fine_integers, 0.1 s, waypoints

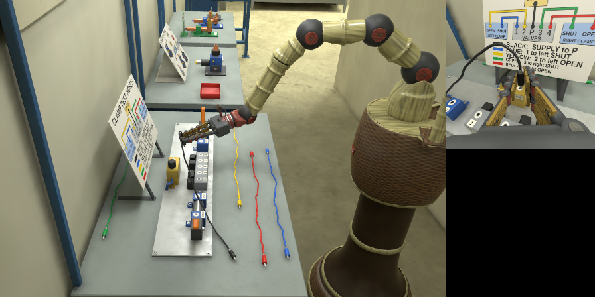R 892 150 1026, 83 50 -24, 52 -86 2, 14. Base. Camera 520 1502 1880, 13 -83 -54, -98 -18 3
89179,15002,102609,-21656,-6262,-17054,1429,0,0,0

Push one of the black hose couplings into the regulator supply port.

90973,16338,101609,-20900,-5771,-17830,0,0,-2,0
